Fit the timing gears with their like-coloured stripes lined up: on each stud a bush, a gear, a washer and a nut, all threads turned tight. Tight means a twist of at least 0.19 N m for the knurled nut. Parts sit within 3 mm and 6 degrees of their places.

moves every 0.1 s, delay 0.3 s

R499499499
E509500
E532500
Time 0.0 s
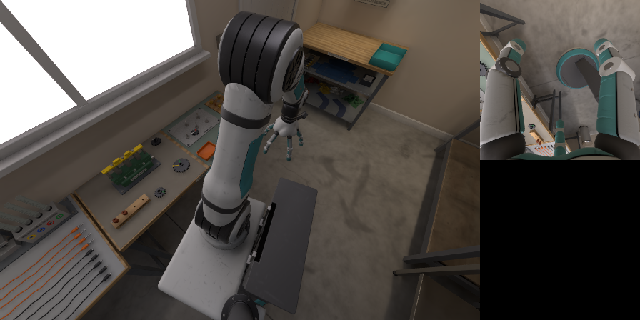C557 R546665380500600500462500408158t500410647i585472647m553573647r447573647l415472647e505536314 E432556

R499500500 E565499
E598499
E623499
E635499
E632499
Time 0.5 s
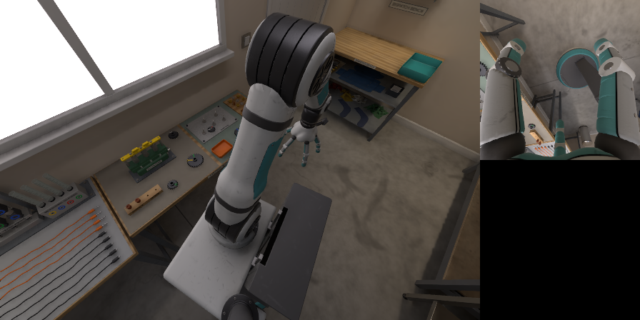C557 R579665365500600500441500419158t500410647i585472647m553573647r447573647l415472647e524536310 E445556

E615499
E586500
E551500
hold
hold
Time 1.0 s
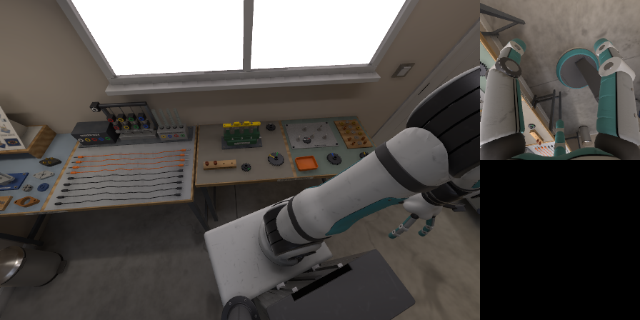C556 R644665286500600500404500472158t500410647i585472647m553573647r447573647l415472647e567536277 E483556

hold
hold
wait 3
B501495498
B503487495
B505477491
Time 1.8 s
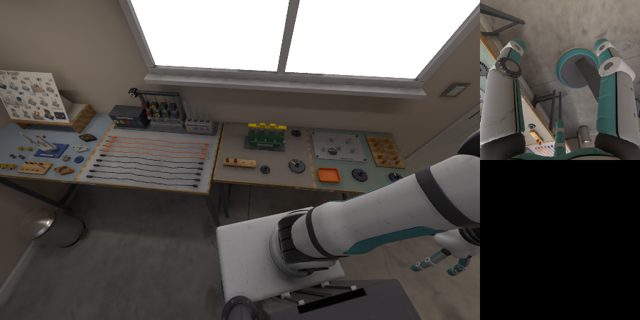C556 R648665273500600500402500481158t500410647i585472647m553573647r447573647l415472647e571536271 E488556

B506469488
B507461486
B509454483
B510448480
B510443478
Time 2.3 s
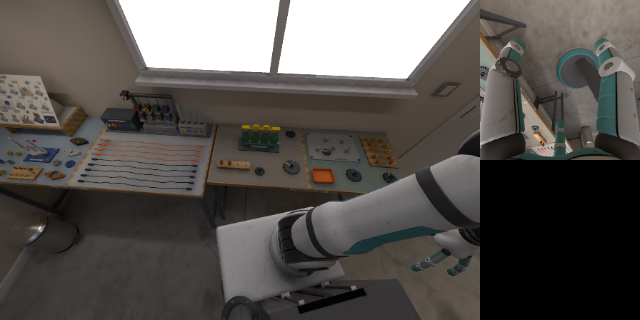C556 R649665273500600500402500481158t500410647i585472647m553573647r447573647l415472647e574536272 E488556

B511439477
B512436476
B512435475
B512434474
B512434474
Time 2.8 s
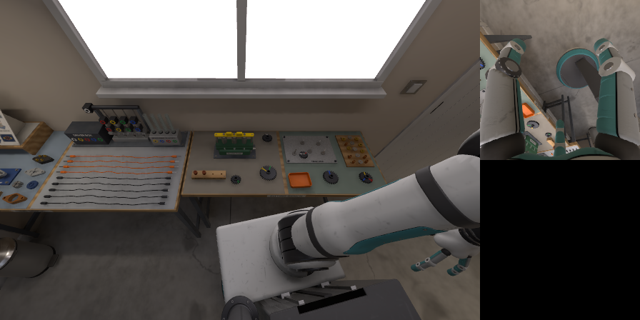C556 R648665273500600500402500481158t500410647i585472647m553573647r447573647l415472647e575536272 E488556

B512436475
B511439477
B511443479
B510448480
B509454482
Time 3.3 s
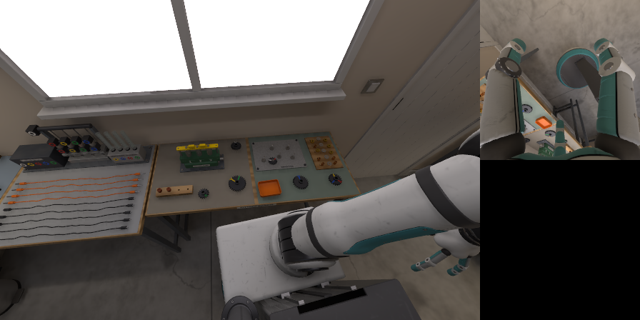C556 R648665273500600500402500481158t500410647i585472647m553573647r447573647l415472647e574536271 E488556

B507461485
B506468488
B505477491
B503485494
hold
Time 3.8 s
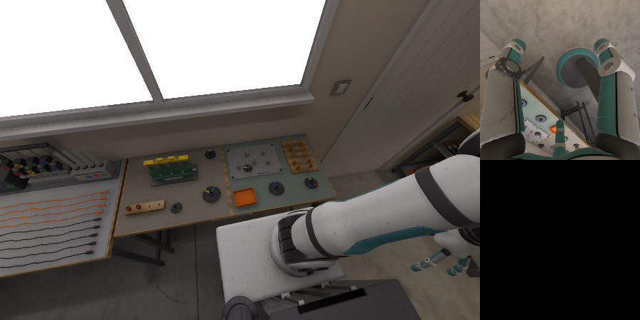C556 R648665273500600500402500481158t500410647i585472647m553573647r447573647l415472647e571536271 E488556

hold
hold
hold
hold
hold
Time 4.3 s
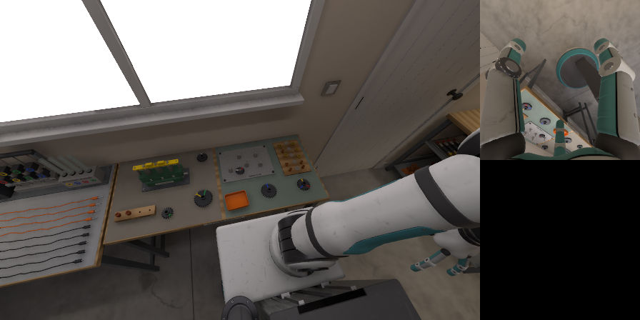C556 R648665273500600500402500481158t500410647i585472647m553573647r447573647l415472647e570536271 E488556

hold
hold
hold
R499503500e500504500
R499510501e500511500
